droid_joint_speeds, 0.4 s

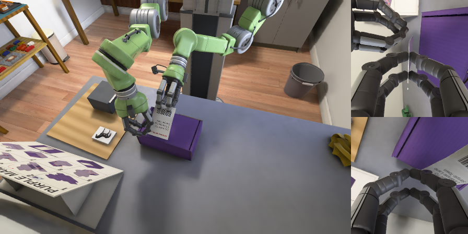R joints -11 20 62 26 51 -126 -63, 630 -64 144, 11 13 -99, -51 86 6, 0, tips 19 -6 146, 18 7 146, -18 7 146, -18 -6 146. L joints -40 -32 59 89 -13 -78 58, 539 -12 166, 86 -4 -50, -50 3 -86, 0, tips 18 4 145, 18 -8 146, -18 -8 146, -18 4 146. Torso joints 665. Base. Camera 896 163 645, -55 -21 -81, -30 95 -4

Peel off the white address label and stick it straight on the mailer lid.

[-0.14, -0.05, -0.04, 0.04, -0.09, 0.12, 0.05, 1.00, 0.000, 0.000, 0.000, 0.000, 0.000, 0.000, 0.000, 0.000, 0.000, 0.000, 0.000, 0.000, -0.05, -0.04, -0.15, -0.03, -0.17, 0.19, 0.12, 1.00, 0.000, 0.000, 0.000, 0.000, 0.000, 0.000, 0.000, 0.000, 0.000, 0.000, 0.000, 0.000, 0.000, 0.000, 0.000, 0.000]
